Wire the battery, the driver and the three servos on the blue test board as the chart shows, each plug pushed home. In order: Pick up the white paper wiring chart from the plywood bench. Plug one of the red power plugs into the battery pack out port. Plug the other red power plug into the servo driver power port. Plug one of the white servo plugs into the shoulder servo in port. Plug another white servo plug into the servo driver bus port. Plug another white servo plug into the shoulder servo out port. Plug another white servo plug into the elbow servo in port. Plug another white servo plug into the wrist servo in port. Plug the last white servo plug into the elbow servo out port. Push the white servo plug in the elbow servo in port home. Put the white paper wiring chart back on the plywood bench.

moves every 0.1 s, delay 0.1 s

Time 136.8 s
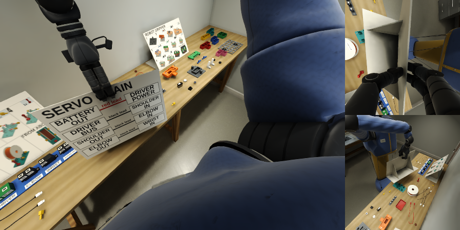C554 R442582333516595474549469419000t500493674i515512677m485512678e533473384

B500500423
B500500419
B500500417
B500500417
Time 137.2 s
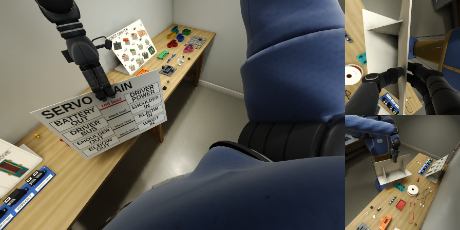C554 R442582333516595474549469419000t500493674i515511677m485512678e533473384

B500500416
B500500415
B500500415
B500500416
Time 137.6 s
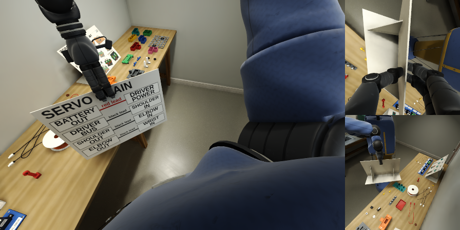C554 R441582333516595474549469419000t500493674i515511677m485512678e533473384

B500500418
B500500420
B500500422
Rt500520489m500480490 B500500425
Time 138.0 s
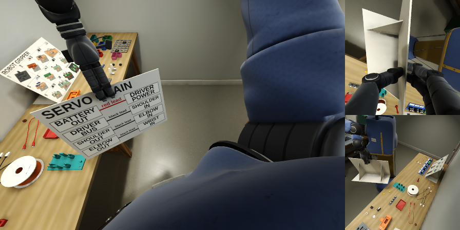C554 R441582333516595474549469419000t500493674i515511677m485512678e533473384

B500500429
B500500434
B500500438
B500500444
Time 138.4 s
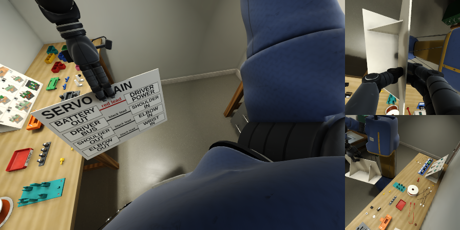C554 R441582333516595474549469419000t500493674i515511677m485512678e533473384

B500500449
B500500454
B500500460
B500500467
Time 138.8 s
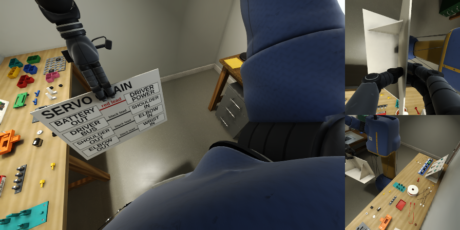C554 R441582333516595474549469419000t500493674i515511677m485512678e533473384

B500500474
Ri500477488 B500500480
B500500487
hold
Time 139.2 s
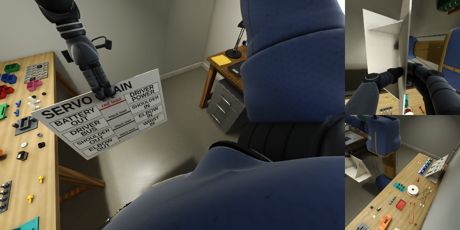C554 R441582333516595474549469419000t500493674i515511677m485512678e532473384

hold
hold
R502508499
R505519499
